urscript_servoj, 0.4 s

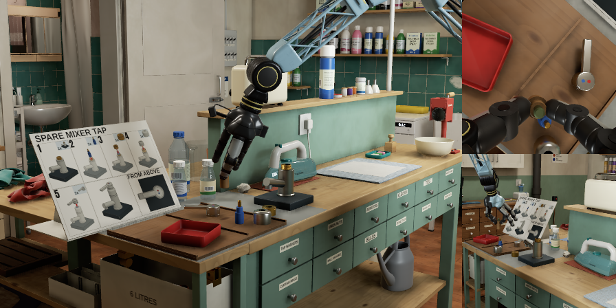R joints -45 43 0 86 -11 30 102, 683 587 167, 32 19 -93, 66 -75 8, 12, tips 0 -20 175, 30 95 176, 0 15 177, -30 94 176. Torso joints 570. Camera -391 1740 482, 66 -73 -17, -74 -67 0
servoj([-0.7888, 0.7532, -0.0039, 1.5090, -0.1894, 0.5186, 1.7716])
rq_move(235)
set_thumb([0.000, -0.020, 0.175])
set_index([0.030, 0.095, 0.176])
set_middle([0.000, 0.015, 0.177])
set_ring([-0.030, 0.094, 0.176])
set_torso([0.570])

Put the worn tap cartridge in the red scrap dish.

servoj([-0.8471, 0.8770, 0.0420, 1.3069, -0.2217, 0.5886, 1.7585])
rq_move(255)
set_thumb([0.000, -0.007, 0.170])
set_middle([0.000, -0.005, 0.168])
set_torso([0.569])
